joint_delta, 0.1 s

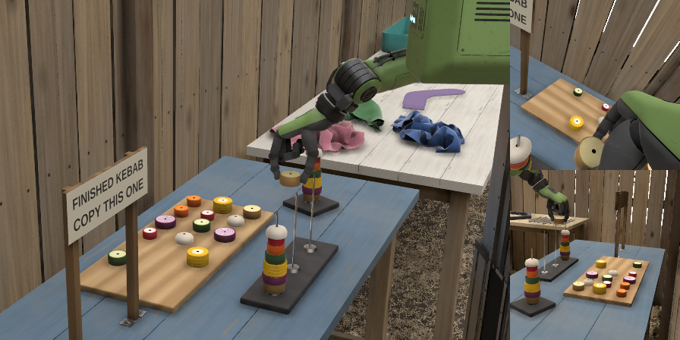R joints -46 44 139 -56 69, 278 -262 218, 9 18 -98, 92 -39 1, 23, tips 15 21 124, 15 72 126, 6 45 62, -10 43 56. Torso joints 925. Base. Camera 485 1280 802, -8 -93 -35, -100 8 3

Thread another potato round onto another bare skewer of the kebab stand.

R467531497544504485t500508498i501491499m500500500r500500500 B500500500
